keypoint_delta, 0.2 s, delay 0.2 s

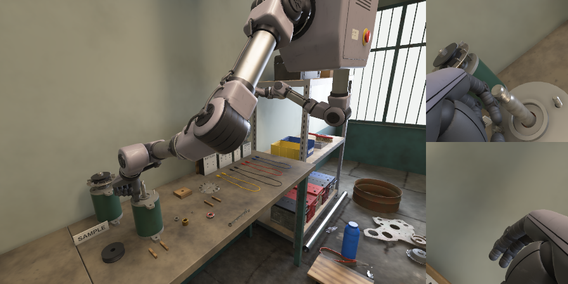R 181 128 1268, -68 65 35, -57 -76 30, 36, tips 15 22 124, 23 73 126, 5 73 125, -11 40 66, -27 38 59. L -312 402 659, 0 100 0, 69 0 -72, 4, tips 15 -33 108, 22 -60 109, 5 -44 72, -11 -40 64, -27 -37 58. Base. Camera 556, -2 29 96, 100 6 0

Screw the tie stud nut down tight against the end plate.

R500500500503504499497497501t500500500i500500500r500500499l500500500 L500499498503501511499501490t500496500i500503500m500500501r500500502l500500500 B500500500
